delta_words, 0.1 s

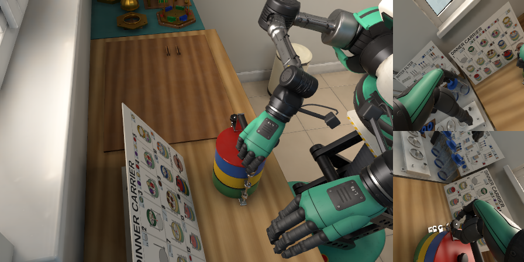R 151 615 452, -13 99 10, -59 0 -81, 10, tips 14 30 124, 16 65 126, 7 44 70, -9 40 63, -22 39 57. L 194 487 232, 0 100 0, 98 0 18, 96, tips 15 12 123, 21 -106 124, 4 -106 125, -13 -107 122, -28 -104 102. Base. Camera 802, 2 74 67, 100 -2 0

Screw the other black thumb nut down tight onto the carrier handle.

R near 1 tipaway 0 open 2t502497500i498502500r500500499l500500500 L right 0 B500500500
